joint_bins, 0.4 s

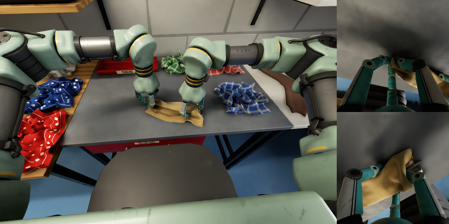R joints 98 33 -95 117 -118 104 36, 430 -119 794, 1 0 -100, -97 -25 -1, 25, tips 0 -33 146, 2 3 135, -15 21 143. L joints 100 20 -95 101 -114 104 8, 468 42 813, 0 0 -100, 77 -64 0, 1, tips 0 9 143, 8 -3 144, -5 -6 143. Torso joints 178. Base. Head -5 51. Camera 101 -7 1208, 62 -5 -78, -8 -100 0

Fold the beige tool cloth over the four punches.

128 128 128 128 128 128 128 19 128 128 128 128 128 128 128 128 128 126 128 127 129 126 126 129 39 128 128 128 128 128 128 128 128 128 128 128 128 128 128 128
